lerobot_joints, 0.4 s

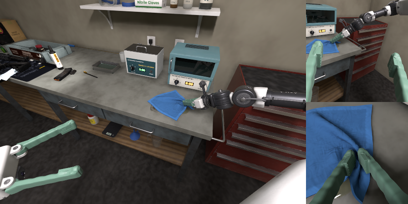R joints 71 76 -68 108 -18 -23 -92, 640 -469 921, 76 14 -64, 18 -98 -1, 5. L joints 45 34 -3 133 -66 17 -116, 419 81 1167, 7 -99 -7, -100 -7 -3, 124. Torso joints 460. Camera 191 -34 1459, 67 -31 -67, -42 -91 0
{"right_j1.pos": 71.3, "right_j2.pos": 76.5, "right_j3.pos": -68.2, "right_j4.pos": 108.0, "right_j5.pos": -17.6, "right_j6.pos": -22.6, "right_j7.pos": -92.3, "right_grip.pos": 4, "left_j1.pos": 45.2, "left_j2.pos": 33.7, "left_j3.pos": -2.6, "left_j4.pos": 133.3, "left_j5.pos": -65.8, "left_j6.pos": 16.7, "left_j7.pos": -116.2, "left_grip.pos": 100, "t1.pos": 460.2}

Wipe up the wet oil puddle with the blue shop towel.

{"right_j1.pos": 70.3, "right_j2.pos": 74.5, "right_j3.pos": -68.2, "right_j4.pos": 112.9, "right_j5.pos": -17.7, "right_j6.pos": -29.6, "right_j7.pos": -91.3, "right_grip.pos": 0, "left_j1.pos": 45.3, "left_j2.pos": 33.7, "left_j3.pos": -2.6, "left_j4.pos": 133.4, "left_j5.pos": -65.8, "left_j6.pos": 16.7, "left_j7.pos": -116.1, "left_grip.pos": 100, "t1.pos": 460.1}
